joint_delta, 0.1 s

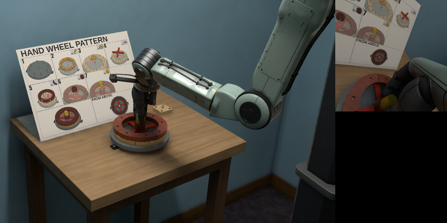R joints -26 8 92 -31 -80 58, 588 149 91, 1 0 -100, 85 -52 1, 16, tips 12 37 147, 32 70 149, 7 74 150, -14 52 67. Torso joints 839. Base. Camera -702 858 854, 75 -48 -45, -51 -86 6

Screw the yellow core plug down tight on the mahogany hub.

R499504495493485517485t516529490i497488495m500483493r500499500 B500500500
